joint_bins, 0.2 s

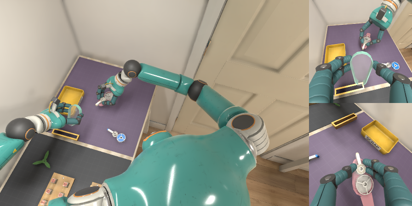R joints 67 22 -42 91 64 -74 50, 495 106 62, 8 61 -79, 97 14 21, 16, tips 0 -17 145, 12 13 145, -12 19 147. L joints 40 103 -31 132 -80 32 -100, 429 234 159, 42 -54 -73, -79 -61 0, 44, tips 0 34 145, 12 -27 146, -12 -27 146. Torso joints 447. Base. Camera 1 140 917, 40 -26 -88, -42 -91 7

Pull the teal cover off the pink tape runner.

124 127 125 125 124 133 125 0 128 128 128 128 128 128 128 128 128 128 128 128 128 128 128 128 59 128 128 128 128 128 128 128 128 128 128 128 128 128
